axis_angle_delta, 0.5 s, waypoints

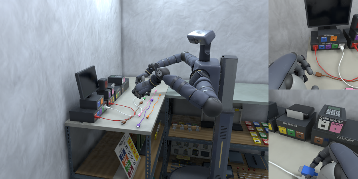R 569 -252 70, -1 50 -87, 100 3 1, 6, tips 16 31 124, 16 60 125, 7 44 65, -10 41 58, -21 41 53. L 399 360 192, 17 -47 -86, -94 -34 0, 15, tips 17 -26 106, 17 -68 108, 7 -44 74, -10 -40 66, -21 -39 60. Base. Camera 79 1668 636, 26 -92 -29, -96 -27 0

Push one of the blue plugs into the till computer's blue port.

right position: -3.8 1.7 1.9; rotation: 0.00 0.01 1.00 0.5; gripper: 0.0; thumb: 0.1 0.8 -0.2; index: 0.1 -1.0 -0.3; middle: 0.0 0.1 -0.1; ring: -0.1 0.3 -0.3; little: 0.0 0.2 -0.2
left position: 0.0 0.0 0.0; thumb: 0.0 0.0 0.0; index: 0.0 0.0 0.0; middle: 0.0 0.0 0.0; ring: 0.0 0.0 0.0; little: 0.0 0.0 0.0
base: 0.0 0.0 0.0
